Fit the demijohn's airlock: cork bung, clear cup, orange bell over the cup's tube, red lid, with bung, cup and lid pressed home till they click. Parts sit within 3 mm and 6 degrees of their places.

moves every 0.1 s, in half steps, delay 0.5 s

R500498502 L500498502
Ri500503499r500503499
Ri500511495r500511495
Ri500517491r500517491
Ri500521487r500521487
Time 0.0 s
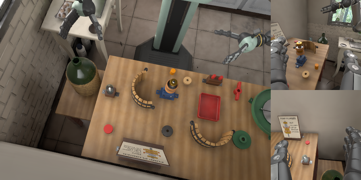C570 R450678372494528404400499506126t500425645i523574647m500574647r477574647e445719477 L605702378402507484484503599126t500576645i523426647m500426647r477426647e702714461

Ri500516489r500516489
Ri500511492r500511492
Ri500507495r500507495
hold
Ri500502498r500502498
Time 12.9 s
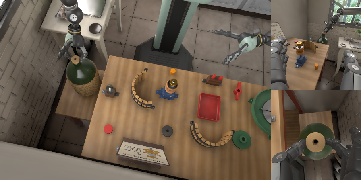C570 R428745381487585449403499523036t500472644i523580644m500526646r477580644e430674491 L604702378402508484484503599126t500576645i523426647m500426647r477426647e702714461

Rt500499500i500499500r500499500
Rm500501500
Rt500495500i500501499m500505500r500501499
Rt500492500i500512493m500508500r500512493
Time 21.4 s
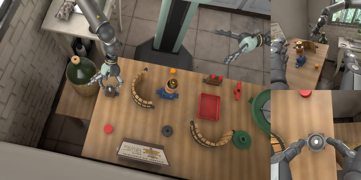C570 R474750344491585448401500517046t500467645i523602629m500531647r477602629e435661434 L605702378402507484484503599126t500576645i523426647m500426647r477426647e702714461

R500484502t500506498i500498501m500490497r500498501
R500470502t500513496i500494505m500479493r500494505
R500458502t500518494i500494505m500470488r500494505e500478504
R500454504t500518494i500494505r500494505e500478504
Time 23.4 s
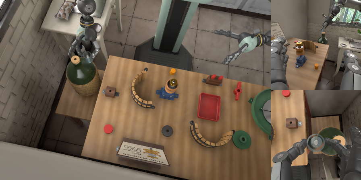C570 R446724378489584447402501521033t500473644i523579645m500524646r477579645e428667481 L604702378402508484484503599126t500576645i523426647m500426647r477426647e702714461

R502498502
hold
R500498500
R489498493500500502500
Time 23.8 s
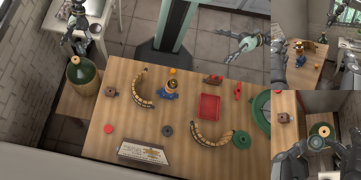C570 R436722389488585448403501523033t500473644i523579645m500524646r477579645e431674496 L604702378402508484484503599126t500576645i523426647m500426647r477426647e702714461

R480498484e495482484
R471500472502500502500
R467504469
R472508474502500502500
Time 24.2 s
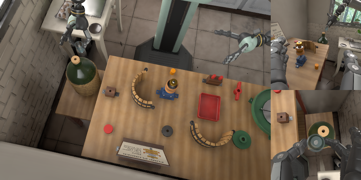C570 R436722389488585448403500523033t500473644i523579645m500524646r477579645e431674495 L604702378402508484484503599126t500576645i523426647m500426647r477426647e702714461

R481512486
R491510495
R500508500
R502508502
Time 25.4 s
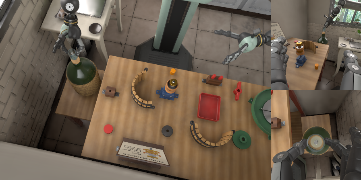C570 R428727381487586450403498523033t500473644i523579645m500524646r477579645e429669489 L604702378402508484484503599126t500576645i523426647m500426647r477426647e702714461

R500512502
R500508502
hold
hold
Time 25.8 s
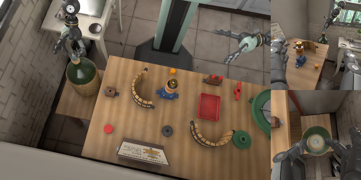C570 R428731381487586450403498523033t500473644i523579645m500524646r477579645e429670489 L604702378402508484484503599126t500576645i523426647m500426647r477426647e702714461

hold
R502500502t500510498i500499500m500485496r500499500
R502498502t500499500i500501500m500499500r500501500
Ri500501500m500501500r500501500
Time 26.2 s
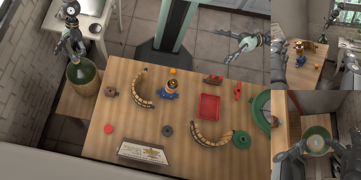C570 R428733381487586450403498523033t500474644i523579645m500524646r477579645e429670490 L604702378402508484484503599126t500576645i523426647m500426647r477426647e702714461

hold
Rt500499500i500499500r500499500
Rm500500499
R500498502t500495500i500501499m500504500r500501499
R500496502t500493500i500512493m500507500r500512493
R500486502498500500500i500514492r500514492
R502476504496500498500t500497500i500514492m500503500r500514492
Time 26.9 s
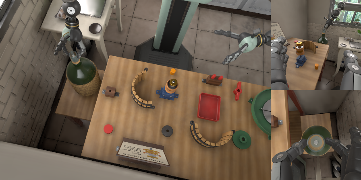C570 R428733381487586450403498523038t500471645i523579645m500527646r477579645e429670490 L604702378402508484484503599126t500576645i523426647m500426647r477426647e702714461

R502470504494500499500i500513491r500513491
R502472504i500509492r500509492
R502482502498500500500i500506494r500506495
Ri500504497r500504497
hold
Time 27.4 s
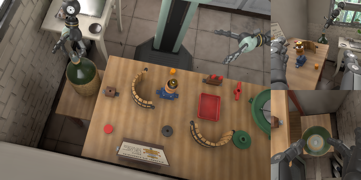C570 R428730381487585449403499523050t500466645i523592637m500533646r477592637e430670491 L604702378402508484484503599126t500576645i523426647m500426647r477426647e702714461

R500498502
Rt500510500m500493500
Rt500508502m500495502
Rt500508502m500495502
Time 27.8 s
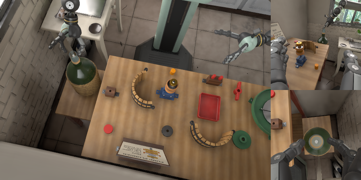C570 R428727381487584447403500523050t500466645i523601630m500533646r477602630e430670492 L604702378402508484484503599126t500576645i523426647m500426647r477426647e702714461

Rt500509501m500495501
Rt500511500m500494501
Rt500512499m500494500
Rt500511499m500493500
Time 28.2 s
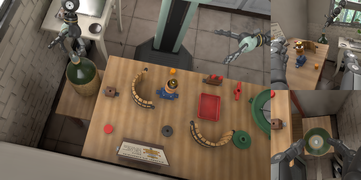C570 R428726381487584447403500523041t500471645i523603629m500529647r477601631e430670492 L604702378402508484484503599126t500576645i523426647m500426647r477426647e702714461

Rm500492499
Rm500492499
Rm500492499
Rm500493499
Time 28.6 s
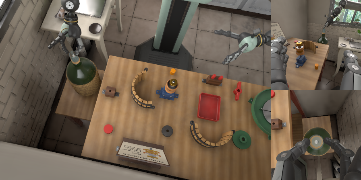C570 R428727381487584447403500523027t500480646i523603629m500524648r477601631e430670492 L604702378402508484484503599126t500576645i523426647m500426647r477426647e702714461

hold
hold
R500504498
R500510496
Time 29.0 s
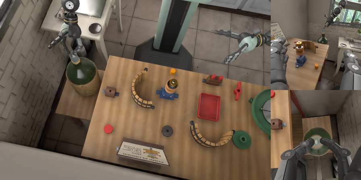C570 R428727381487584447403500523010t500488645i523602629m500516647r477601631e430670492 L604702378402508484484503599126t500576645i523426647m500426647r477426647e702714461

R502518498
R504526502
R505528506
R505534508t500496501m500503501
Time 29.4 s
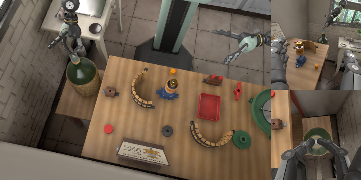C570 R428727381487584447403500523004t500489645i523603629m500510647r477601631e430670492 L604702378402508484484503599126t500576645i523426647m500426647r477426647e702714461

R505538506t500491503m500507503
R505544506t500487504m500507503
R503546506t500482506
R503548506t500480506m500507503
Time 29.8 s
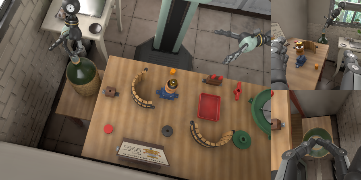C570 R428730381487583446403500523000t500493643i523602629m500506645r477601631e430670492 L605702378402507484484503599126t500576645i523426647m500426647r477426647e702714461

hold
hold
R502528504
R500508500e497502490
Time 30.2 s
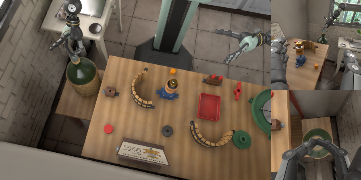C570 R428731381486582445403499524000t500494642i523602629m500507645r477601631e430670493 L605702379402507484484503599126t500576645i523426647m500426647r477426647e702714461

R500486498e497504490
R502470498t500496503m500505503
R506470497t500498502m500507503
Rt500504500m500503501
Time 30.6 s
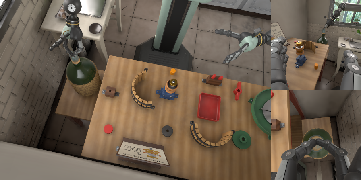C570 R428731381486583445403499524000t500492643i523602629m500506644r477601631e430670493 L605702379402507484484503599126t500576645i523426647m500426647r477426647e702714461

Rt500503499m500499500
Rm500498499
Rt500501499
hold
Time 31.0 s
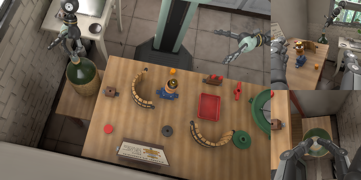C570 R427727380488584447403500523008t500485646i523602629m500511647r477601631e430670491 L604702378402508484484503599126t500576645i523426647m500426647r477426647e702714461

R500498502m500499500
hold
hold
hold
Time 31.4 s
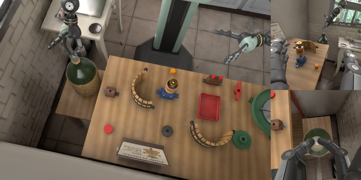C570 R428726380487584447403500523005t500488645i523602629m500511647r477601631e430670491 L604702378402508484484503599126t500576645i523426647m500426647r477426647e702714461

R504484502t500497500m500503500r500502498
R512468499t500493500m500507500
R539466490500496500500t500490500m500510500
R571474484502492500500t500488500m500511500
R593484480504490500500t500488500m500512500
R604492476506488499500t500488500m500512500r500503497
R608500476506486497500t500489500m500511500
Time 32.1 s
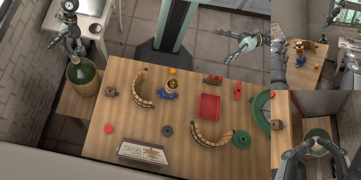C570 R428724380487584447403500523006t500488645i523602629m500511647r477601631e430670490 L604702378402508484484503599126t500576645i523426647m500426647r477426647e702714461

R606504478506484497500m500507500
R607506480508484499500
R609508482508482499500e504464413
R609510484506482499500
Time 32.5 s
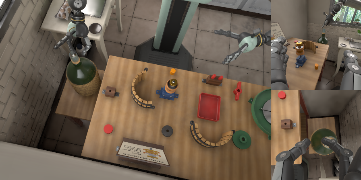C570 R444720376490585448401500517031t500475645i523602629m500524647r477601631e428665480 L604702378402508484484503599126t500576645i523426647m500426647r477426647e702714461

R609508484506482499500
R607512488506484499500
R608512490504484500500
R608512492502486498500
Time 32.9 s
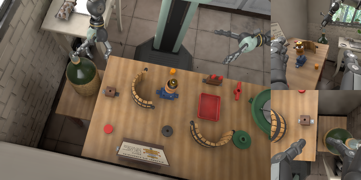C570 R467721371497588452400499506048t500467645i523602629m500532647r477601631e428659462 L604702378402508484484503599126t500576645i523426647m500426647r477426647e702714461

R608514494502488498500e547478403
R608516498500488500500e555476403
R608516500498490500500
R607518504496494498500e578478407
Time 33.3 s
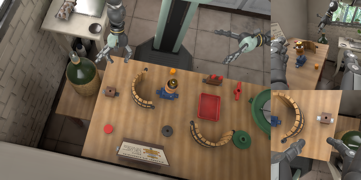C570 R489723368502590456400499494049t500466645i523602629m500532647r477601631e431654446 L605702378402508484484503599126t500576645i523426647m500426647r477426647e702714461

R607520508496498498500e594466407
R604522513494500499500e604476412
R602526519494502499500e617480417
R599534525496502498500e628480426
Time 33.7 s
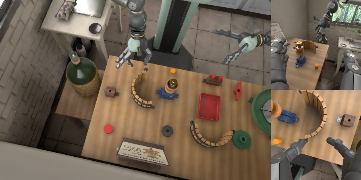C570 R515727367507590457401499483049t500466645i523602629m500532647r477601631e446648419 L605702378402508484484503599126t500576645i523426647m500426647r477426647e702714461

R591546530496502498500e629498436
R573566531496500498500e616530447
R551580530496500498500e597546459
R526582520e562554472
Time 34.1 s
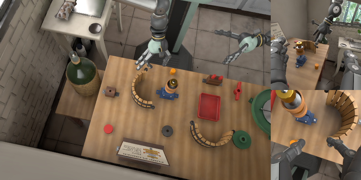C570 R539732368508588454402500482049t500466645i523602629m500532647r477601631e470642399 L605703378402507484484503599126t500576645i523426647m500426647r477426647e702714461

R509576513
R501556506
R498536502
R498516502
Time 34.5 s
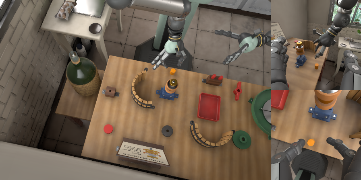C570 R558745374508587451401500483049t500466645i523602629m500532647r477601631e495646387 L605702378402507484484503599126t500576645i523426647m500426647r477426647e702714461

R498504504
hold
hold
hold
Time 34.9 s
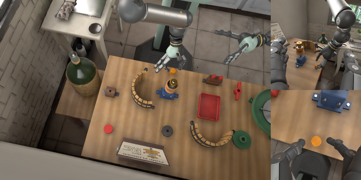C570 R560759376508587451401500484049t500466645i523602629m500532647r477601631e500655385 L605702378402507484484503599126t500576645i523426647m500426647r477426647e702714461

hold
R500500500t500504500m500496500r500502498
R500504500t500505500m500494500
Rt500505500
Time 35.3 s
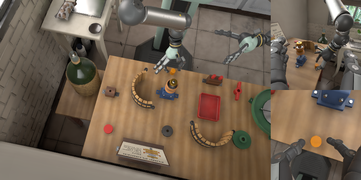C570 R560761376508587451401500483049t500466645i523602629m500532647r477601631e500657384 L605702378402507484484503599126t500576645i523426647m500426647r477426647e702714461

Rt500506500m500494500
Rt500506500m500494500
Rt500506500m500494500
Rt500506500m500494500
Rt500506500m500494500
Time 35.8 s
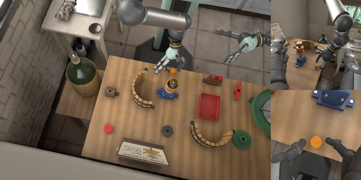C570 R560762376508587451401500483041t500469645i523602629m500528647r477600631e500658384 L605702378402507484484503599126t500576645i523426647m500426647r477426647e702714461

Rt500506500m500494500
R500496502t500501499m500498499
R498482502t500505498i500498501m500492497r500502499
R498462502t500508496i500495504m500486494r500498501
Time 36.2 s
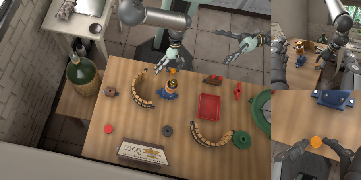C570 R560762376508587451401500483028t500476645i523602629m500521647r477600631e500658384 L605702378402507484484503599126t500576645i523426647m500426647r477426647e702714461

R492436499500502500500t500511496i500494505m500483493r500495504
R480416496i500494505r500494505
R461408491502504500500i500494505m500484494r500494505
R443412487i500493505r500493505
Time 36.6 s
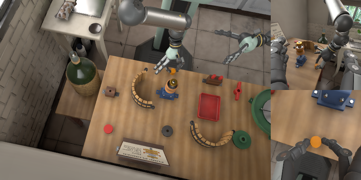C570 R560760376508587451401500483023t500478645i523602630m500519647r477600631e499657384 L605702378402507484484503599126t500576645i523426647m500426647r477426647e702714461

R424428485502502502500i500493504r500493505
R410444486504504502500i500493504r500494504
R400460487i500493504r500495503e382484575
R395474490502504500500i500493504e381502583
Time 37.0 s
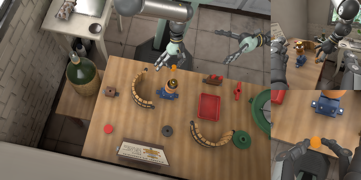C570 R558746375508587451401500484021t500479644i523596635m500518646r477596635e496647387 L605702378402507484484503599126t500576645i523426647m500426647r477426647e702714461

R391486496502504500500i500493504r500497501e390516590
R390492500502506500500i500494503r500497501
R388496504502508502500r500496502
R392502510502508502500i500497501r500495502
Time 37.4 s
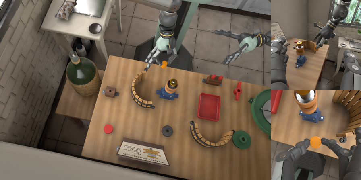C570 R538731371506588453401500487021t500479644i523587641m500518646r477587641e468636403 L605702378402507484484503599126t500576645i523426647m500426647r477426647e702714461

R391504514500510500500
R391504520500512500500r500496502e438542614
R394502524498514500500e454538613
R396500528498514502500
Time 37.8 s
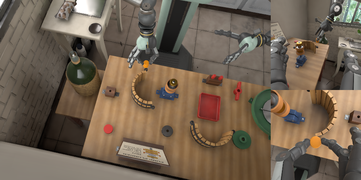C570 R514729370504589454400500491021t500479644i523579645m500518646r477583643e445641423 L605702378402507484484503599126t500576645i523426647m500426647r477426647e702714461

R396496532498514502500
R397494536498516500500
R399488537496516500500
R399480539496516502500
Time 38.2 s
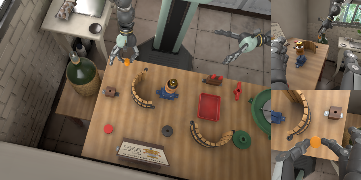C570 R490730374501589454400501500021t500479644i523577645m500518646r477578645e431650448 L605702378402507484484503599126t500576645i523426647m500426647r477426647e702714461

R403472535498514502500
R404466531498512502500
R406464523498510502500
R409464518498510502500
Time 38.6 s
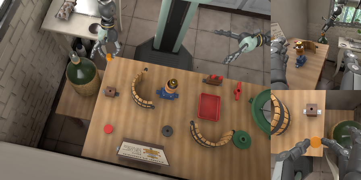C570 R467729381495588452401501511021t500479644i523577645m500518646r477578645e427663474 L604702378402508484484503599126t500576645i523426647m500426647r477426647e702714461

R427474511e504496524
R448486507500504500500
R474494502
R492496501
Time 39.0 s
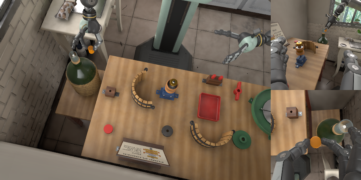C570 R447723387491587451402500519021t500479644i523577645m500518646r477578645e429670487 L604702378402508484484503599126t500576645i523426647m500426647r477426647e702714461

hold
hold
hold
hold
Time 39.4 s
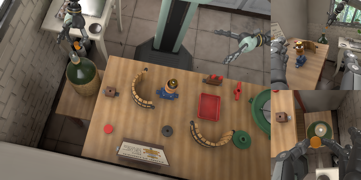C570 R433719389489587452403501523021t500479644i523577645m500518646r477578645e430671493 L604702378402508484484503599126t500576645i523426647m500426647r477426647e702715461

R504498502
hold
R502498500
hold
hold
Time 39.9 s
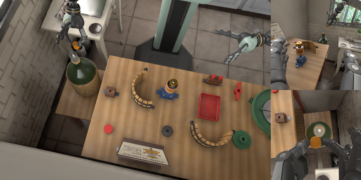C570 R432719389489587452403500523021t500479644i523577645m500518646r477578645e430671493 L604702378402508484484503599126t500576645i523426647m500426647r477426647e702715461

hold
R489500485t500509497m500486495
R477502468t500508498m500488496
R477510466t500507498m500489497
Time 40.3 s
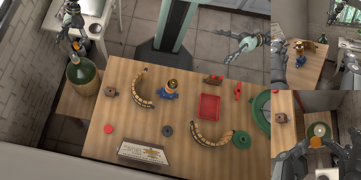C570 R433719389488587452403500523021t500479644i523577645m500518646r477578645e430671493 L604702378402508484484503599126t500576645i523426647m500426647r477426647e702715461

R482514474m500490497
R491516487t500506498
R498516498m500491497
R500518504i500501500r500501499
R502518504i500502499
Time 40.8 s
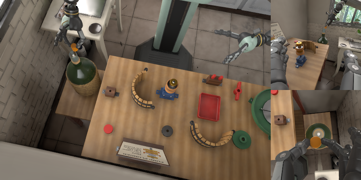C570 R430719384489587452403500523022t500479645i523577645m500518646r477578645e429669489 L604702378402508484484503599126t500576645i523426647m500426647r477426647e702715461

R502516502r500502499
R502514500i500502499r500502499
R502510502r500502499
R502508504t500505498i500502499m500492497r500502499
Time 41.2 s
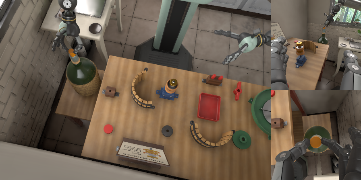C570 R427723381489587452403500523022t500479645i523578645m500518647r477578645e429669488 L604702378402508484484503599126t500576645i523426647m500426647r477426647e702715461

hold
R500500502
hold
hold
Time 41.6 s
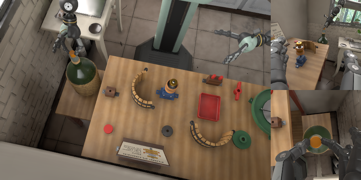C570 R428727381489587452403500523022t500479645i523580644m500518647r477580644e429669488 L604702378402508484484503599126t500576645i523426647m500426647r477426647e702715461

Rt500504499m500494498
R502496502t500501500m500498500
Rt500499500m500501500
hold
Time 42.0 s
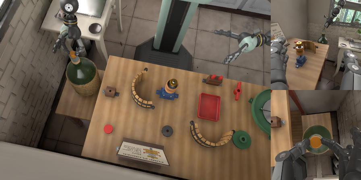C570 R428728381489587452403500523022t500478644i523581643m500518646r477581644e429669489 L604702378402508484484503599126t500576645i523426647m500426647r477426647e702715461

Rt500499500m500501500
Rt500499500
Rt500497500m500503500
Rt500493500i500507496m500507500r500507496
Rt500492500i500514492m500509500r500513493
Rt500494500i500516490r500514492
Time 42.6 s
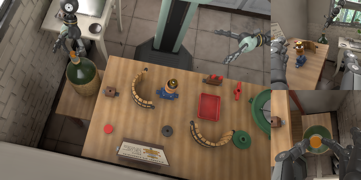C570 R428728381489587452403500523025t500477645i523581643m500520647r477581644e429669489 L604702378402508484484503599126t500576645i523426647m500426647r477426647e702715461

Ri500513491r500513491
Ri500508493r500508494
Ri500505496
Ri500503497r500504496
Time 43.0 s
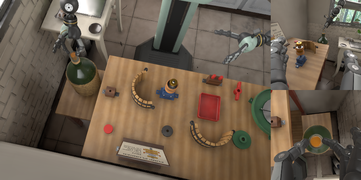C570 R428728381489587452403500523031t500474645i523582643m500523647r477582643e429669489 L604702378402508484484503599126t500576645i523426647m500426647r477426647e702715461

hold
hold
R502486500t500497500i500504497m500503500
R505476493t500494500i500504496m500506500
